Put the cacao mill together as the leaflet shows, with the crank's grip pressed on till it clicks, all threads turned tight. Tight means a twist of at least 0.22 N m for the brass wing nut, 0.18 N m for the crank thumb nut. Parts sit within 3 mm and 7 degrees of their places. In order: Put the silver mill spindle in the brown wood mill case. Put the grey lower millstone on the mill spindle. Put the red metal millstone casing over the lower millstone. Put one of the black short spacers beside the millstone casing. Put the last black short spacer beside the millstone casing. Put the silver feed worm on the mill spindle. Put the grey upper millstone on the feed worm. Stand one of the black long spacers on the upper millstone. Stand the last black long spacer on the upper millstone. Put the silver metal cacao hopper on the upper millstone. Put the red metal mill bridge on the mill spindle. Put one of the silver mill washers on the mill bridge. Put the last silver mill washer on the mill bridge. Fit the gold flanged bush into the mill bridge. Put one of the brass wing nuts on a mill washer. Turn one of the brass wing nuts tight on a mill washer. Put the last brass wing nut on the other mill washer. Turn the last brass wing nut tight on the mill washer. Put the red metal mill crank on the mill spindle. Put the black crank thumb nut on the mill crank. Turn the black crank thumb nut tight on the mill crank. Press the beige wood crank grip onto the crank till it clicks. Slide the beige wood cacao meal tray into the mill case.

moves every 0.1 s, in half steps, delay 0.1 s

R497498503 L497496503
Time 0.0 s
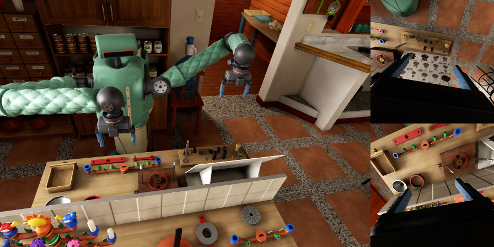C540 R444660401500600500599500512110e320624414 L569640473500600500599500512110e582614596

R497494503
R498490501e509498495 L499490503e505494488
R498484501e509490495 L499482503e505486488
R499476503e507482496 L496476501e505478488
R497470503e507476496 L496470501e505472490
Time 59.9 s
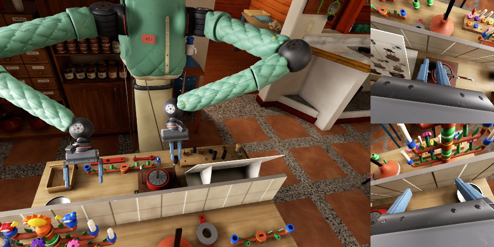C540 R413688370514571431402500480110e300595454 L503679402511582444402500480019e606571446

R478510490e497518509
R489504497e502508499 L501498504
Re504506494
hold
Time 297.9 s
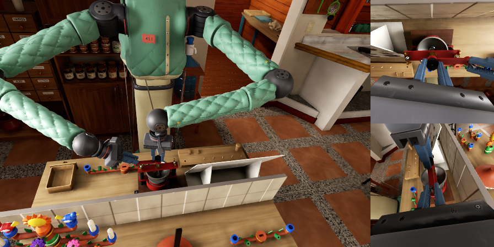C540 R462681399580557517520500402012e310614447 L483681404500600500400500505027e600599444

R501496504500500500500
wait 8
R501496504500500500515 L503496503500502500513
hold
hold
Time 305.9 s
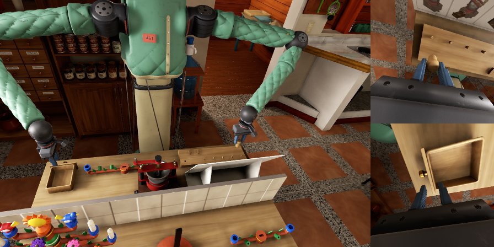C540 R354724426500600500523500403030e281590492 L593717473500600500402500481030e663593552

L416438453e493506420
L402442449
L394448446
L388452445
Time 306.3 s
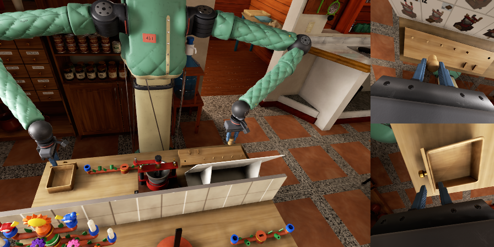C540 R354725426500600500523500403030e281590492 L575705463500600500402500481030e661595534

L389452441e466516366
L391454442e460512368
L389454443e450510365
L388456445e443512367
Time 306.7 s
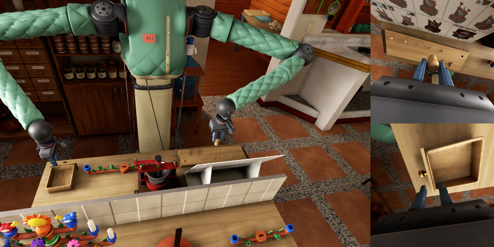C540 R353725426500600500523500403030e281590492 L552695451500600500402500481030e653598507

L389454443e437506369
L389454443
L393456442
L391456442
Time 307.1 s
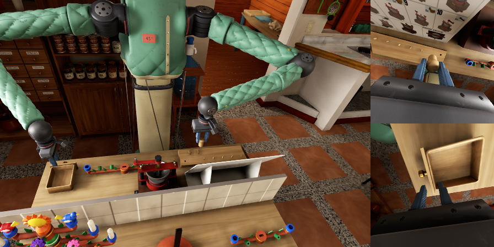C540 R353725426500600500523500403030e281590492 L529686438500600500402500481030e639599482

L392456444
L392454444e407496393
L389454443e404488396
L391454442
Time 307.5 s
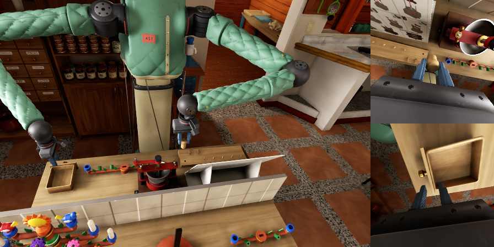C540 R353725426500600500523500403030e281590492 L506678426500600500402500481030e621598460

L389456443
L392464444
L393472446
L397476447e393500434
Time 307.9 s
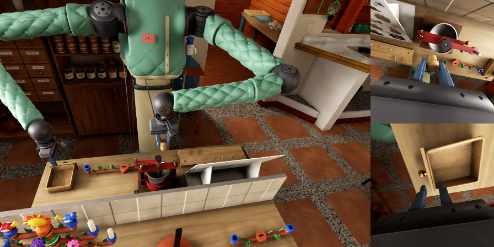C540 R353725426500600500523500403030e281590492 L483670413500600501402501481030e601597444

L402478449e397496441
L425484461e415500456
L450492474e438506471
L467496483e456504480
